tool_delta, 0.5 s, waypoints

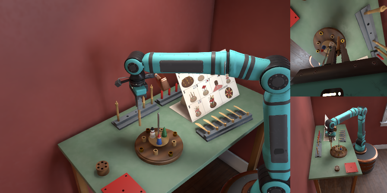R -57 741 1027, 0 100 0, -34 0 94, 14. Camera 961, -2 56 83, 100 4 0

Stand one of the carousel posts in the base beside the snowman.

R497461538500500497486
